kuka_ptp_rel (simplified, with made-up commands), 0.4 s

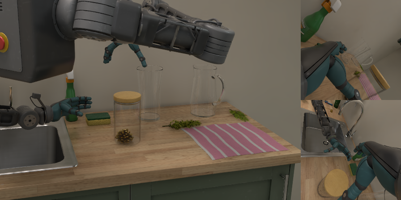R joints 71 38 -71 104 -80 71 141, 457 -32 293, 0 0 -100, -17 99 0, 96, tips 15 -27 114, 21 120 115, 4 121 116, -12 122 112. L joints -30 20 -18 111 5 13 90, 404 97 127, 48 -88 -4, -88 -48 -2, 96, tips 15 33 109, 21 -126 110, 4 -126 112, -12 -127 108. Torso joints 550. Base. Camera -780 -899 631, 81 50 -30, 53 -85 1

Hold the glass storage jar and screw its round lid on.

R: PTP_REL {A1 0.11, A2 0.05, A3 0.11, A4 0.07, A5 0.12, A6 0.13, A7 0.08}
L: PTP_REL {A1 -0.36, A2 0.39, A3 0.25, A4 0.39, A5 0.18, A6 0.04, A7 0.12}
